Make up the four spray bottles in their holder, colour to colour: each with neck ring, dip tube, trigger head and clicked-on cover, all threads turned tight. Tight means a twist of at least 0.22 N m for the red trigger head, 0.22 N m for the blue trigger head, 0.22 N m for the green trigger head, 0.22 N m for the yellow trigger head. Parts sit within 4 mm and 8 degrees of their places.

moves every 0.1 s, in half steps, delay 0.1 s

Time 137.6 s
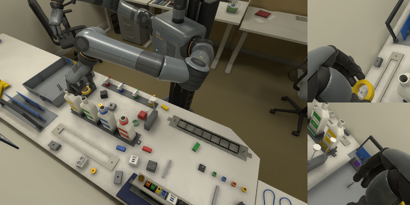C553 R366619469500600500481500402038t517519624i526574625m506574625r487540566e434604542 L425617358501600500585499553034t517480624i526429625m506430625r487458557e530587349

L411534553500516502500
L411538553500516502500i500506499m500505499
L413540551500514502500
L413538551500514502500
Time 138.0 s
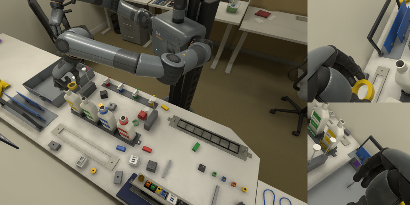C553 R366619469500600500481500402038t517519624i526574625m506574625r487540566e434604542 L405623370501600500591499542034t517480624i526429625m506430624r486457557e512590359

L419536547500514502500
L434530538498510502500
L453520525498508504500
L477510511500504504500
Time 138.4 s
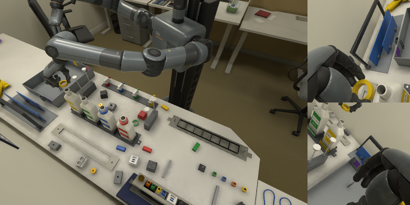C553 R366620470500600500481500402038t517519624i526574625m506574625r487540566e434604542 L388631380501600500594499534034t517480624i526429625m506430625r486457557e498594374

hold
hold
hold
hold
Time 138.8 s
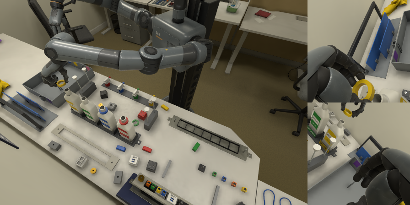C553 R366619469500600500481500402038t517519624i526574625m506574625r487540566e434604542 L385632382500600500595500532034t517480624i526429625m506430625r486457557e496596377

hold
L502518502
L502536502502500502500
L502544500504500502500
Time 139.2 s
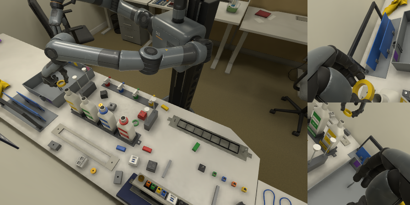C553 R366619469500600500481500402038t517519624i526574625m506574625r487540566e434604542 L385634382500600500595500532034t517480624i526429625m506430625r486457557e496596376

L502542500
L502534502
L502524502
L500522500
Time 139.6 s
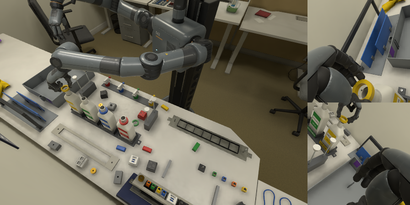C553 R366619469500600500481500402038t517519624i526574625m506574625r487540566e434604542 L386643383499600502595500532034t517480624i526429625m506430625r486457557e497600374

L500528500
L500532500
L500530500
L500518500
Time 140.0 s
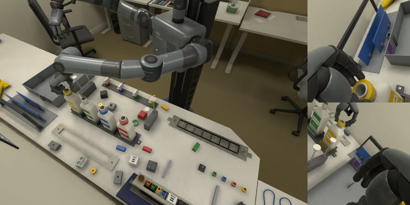C553 R366619469500600500481500402038t517519624i526574625m506574625r487540566e434604542 L386648383499600502595500532034t517480624i526429625m506430625r486457557e497603373

hold
L502500500
hold
Rt500498500i500503500m500503500 Lt500492499i500504499m500504499
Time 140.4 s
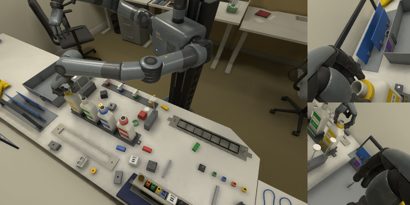C553 R366619469500600500481500402038t517519624i526574625m506574625r487540566e434604542 L386651383499600502595500532034t517480624i526429625m506430625r486457557e497604373

Rt500492500i501508500m500508500 Lt500497500i500501500m500501500
L500498500t500501500i500499500m500499500
Lt500501500i500499500m500499500
Lt500502500i500498500m500498500
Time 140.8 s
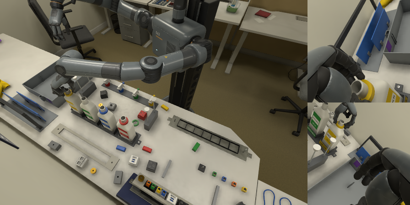C553 R366619469500600500481500402050t517514624i527580625m506580625r487540566e434604542 L386651382499600502595500532036t517481624i526428625m506429625r486457557e497604373

Lt500502500i500497500m500497500
Lt500505500i501493500m500493500r500501501
Lt500507500i501491500m500491500r500501505
Lt500505500r500503507
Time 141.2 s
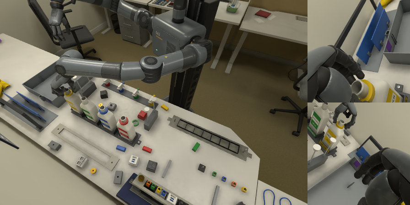C553 R366619469500600500481500402054t517512624i527582625m506582625r487540566e434604542 L386651383499600502595500532042t517484624i526425625m506425625r486457557e497604373

Lr500502507
Lr500501505
hold
hold
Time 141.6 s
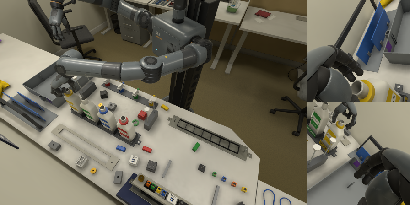C553 R366619469500600500481500402054t517512624i527582625m506582625r487540566e434604542 L386651383499600502595500532054t517489624i527418625m506418625r487460565e497604373

Lr500500501
R504500498 L500496500
R515506485500498500500 L500480500
R530514470500496500500 L506460498
R549524451500492500500 L527446482500494500500
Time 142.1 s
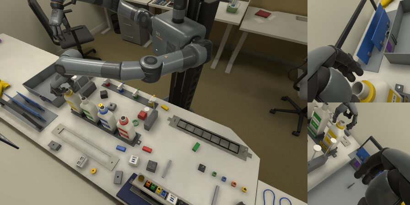C553 R367620468500600500482500402054t517512624i527582625m506582625r487540566e434604543 L385649383499600502595500532054t517489624i527418625m506418625r487460567e497603373

R562530436500490500500 L552442465500490500500
R570534428500488500500 L571452452500488500500
R574534426500488500500e496508496 L583468445500486500500
R572536428500488500500 L587480441500486498500
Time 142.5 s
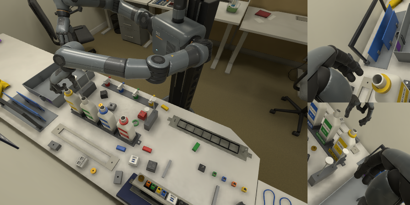C553 R380626456500600500489500401054t517511624i527582625m506582625r487540566e434606544 L395638376498600501593501537054t517489624i527418625m506418625r487460567e505597364

R570536428498490500500 L587486441500488498500
R570536428498490500500 L587486443500488498500
R572536428500488500500 L587486441500486498500
R572536428500488500500 L589486441500486498500
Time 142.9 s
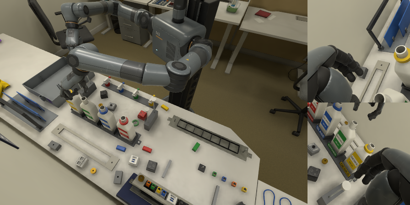C553 R395634440500600500497500400054t517511624i527582625m506582625r487540566e432610541 L414634364498600501589501546054t517489624i527418625m506418625r487460567e522593351

R572536428498488500500 L589486441500488498500
R572536428498488500500 L587486441500488498500
R572536428500488500500 L587486441502488498500
R572536428500490500500e477526441 L587486443502488498500
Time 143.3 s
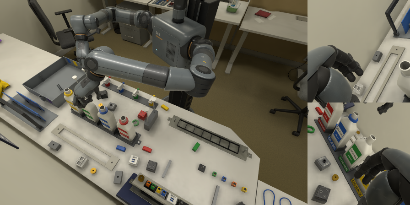C553 R411642424500600500506500400054t517511624i527582625m506582625r487540566e427618532 L433631351498600500584501555054t517489624i527418625m506418625r487460567e541591344

R572536428500490500500 L587486443500488498500
R572534430498488500500 L587486441500486498500
R572536430498488500500 L587484443500486498500
R570538430500488500500 L587486443500488498500
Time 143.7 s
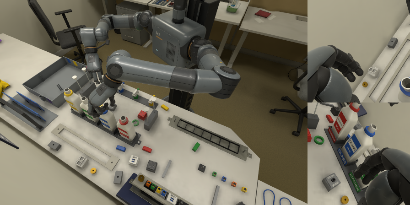C553 R427650408500600500515500401054t517511624i527582625m506582625r487540566e422624518 L452627338499600500578501563054t517489624i527418625m506418625r487460567e560590342

R570540430500488500500 L585484443500488498500
R570544430498490500500 L585484441500488498500
R568548432498490500500 L585486443500488498500
R566548432498488500500 L585486445500488498500
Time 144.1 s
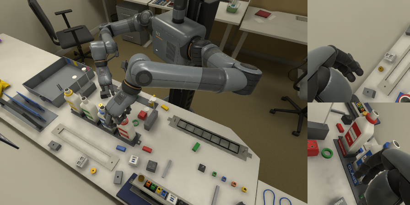C553 R442659393500600501523500403054t517511624i527582625m506582625r487540566e421632502 L471624326499600500572500570054t517489624i527418625m506418625r487460567e577589345

R566552434500488500500 L579486447500488500500
R566552434500488502500 L562488458500490500500
R566552434498490502500 L542492472500494498500
R562552436498490500500 L519496485
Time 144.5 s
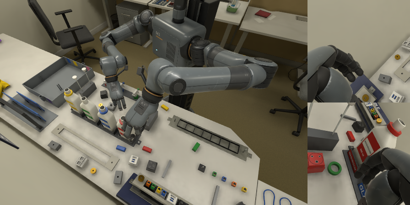C553 R457670378500600501532501405054t517511624i527582625m506582625r487540566e424638485 L488621315499600500565500576054t517489624i527418625m506418625r487460567e590588351

R559548441498490500500 L504500496
R545538451498492500500
R532526466498494500500
R517514485
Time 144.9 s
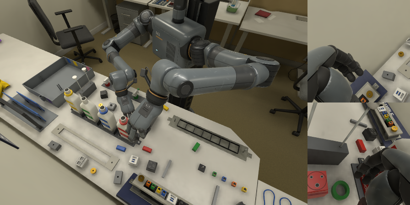C553 R470680365500600500539501408054t517511624i527582625m506582625r487540566e431643471 L490621313500600500565500576054t517489624i527418625m506418625r487460567e592588351

L500498502
hold
hold
R502512500
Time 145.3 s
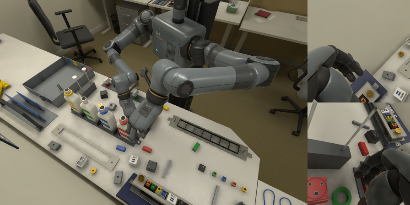C553 R472682363500600500540500408054t517511624i527582625m506582625r487540566e432643469 L490621313501600500565500576054t517489624i527418625m506418625r487460567e591588351

R506526500
R506534502
R504538502
R502534502
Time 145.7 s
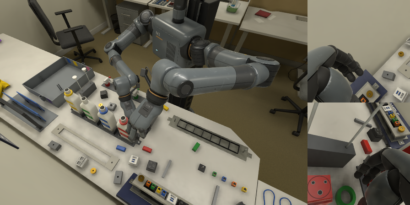C553 R473687363500600500540500408054t517511624i527582625m506582625r487540566e433646469 L490621313501600500565500576054t517489624i527418625m506418625r487460567e591588351

R502528502
R500516502
hold
hold
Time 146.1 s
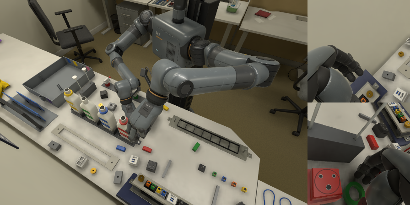C553 R474693363500600500540500408054t517511624i527582625m506582625r487540566e434648470 L490621313501600500565500576054t517489624i527418625m506418625r487460567e591588351

hold
R500502500t500507500i500495500m500495500
R500504500
R500506500i500495500m500495500
Rt500504500i500495500m500495500
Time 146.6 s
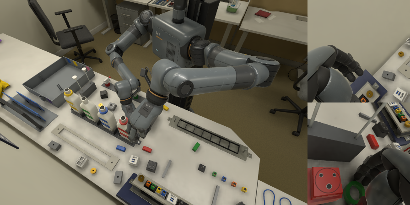C553 R473693363500600500540500408044t517517624i526578625m506578625r487540566e434648470 L490621313501600500565500576054t517489624i527418625m506418625r487460567e592588351

R500502500t500504500i500495500m500495500
Ri500495500m500495500
Rt500504500i500495500m500495500
Rt500499500i499494500m500499500
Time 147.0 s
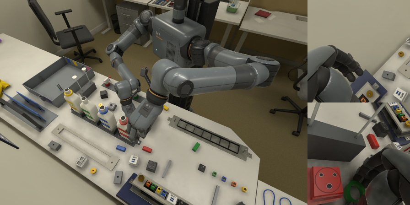C553 R473693363500600500540500408036t517520624i526573625m506572625r487540566e435649470 L490621313500600500565500576054t517489624i527418625m506418625r487460567e592588351

Rt500503499i500499499m500499499
R500498502t500508499i500498499m500498499r500500498
R498482502t501512498i500497499m500496499r500500497
R496458504i500495499m500495499e488478501
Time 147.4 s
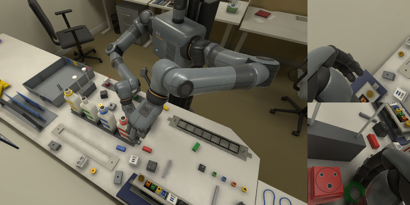C553 R473693364500600500540500408035t517521624i526572624m506571624r487540565e434649470 L490621313501600500565500576054t517489624i527418625m506418625r487460567e592588351

R489434519t501510498i500494499m500494498r500500497e477468511
R480420533r500500497
R472414540
R466410540t501510498m500495499r500500497
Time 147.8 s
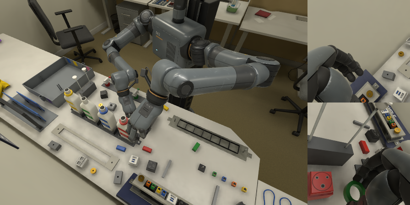C553 R470678368500600499540500408033t517521623i526572624m506571624r487540562e430643473 L490621313500600500565500576054t517489624i527418625m506418625r487460567e592587351

R456412537502500498500
R446418531
R435424522r500501498
R427430514
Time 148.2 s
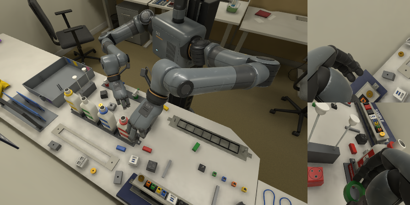C553 R460660376500600500540500408033t517522623i526572624m506571624r487540559e424635480 L490621313500600500565500576054t517489624i527418625m506418625r487460567e592587351

R420436509
R418438507r500501499
R416440507
R416440503
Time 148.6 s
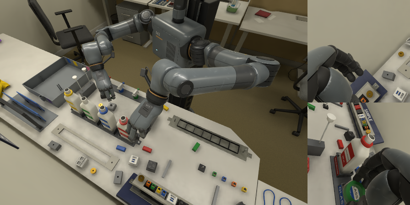C553 R443646378500600500540500408033t517522623i526572624m506571624r487542557e421627483 L490621313500600500565500576054t517489624i527418625m506418625r487460567e592587351

R414444495
R415450483
R420462469
R427474458
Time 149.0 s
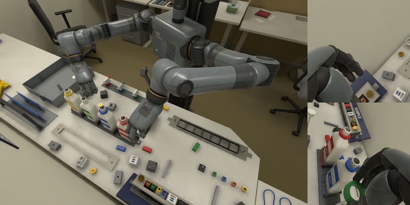C553 R424635376500600500540500408033t517522623i526572624m506571624r487542557e421620480 L490621313501600500565500576054t517489624i527418625m506418625r487460567e592587351

R445488457
R466496466
R485500481
hold
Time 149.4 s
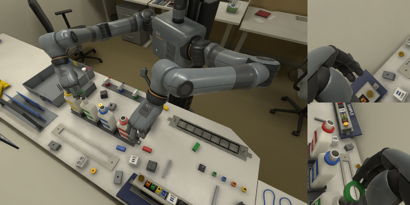C553 R413632367501600501540500408033t517522623i526572624m506571624r487542557e424614469 L490621313501600500565500576054t517489624i527418625m506418625r487460567e592587351

hold
hold
R498518504500500502500
R498534506e495512516
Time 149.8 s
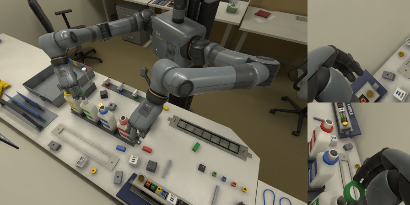C553 R413633367500600500540500408033t517522623i526572624m506571624r487542557e424614468 L490621313501600500565500576054t517489624i527418625m506418625r487460567e592587351

R498538508500500502500
R498534508500500502500
R500530506
R502524502
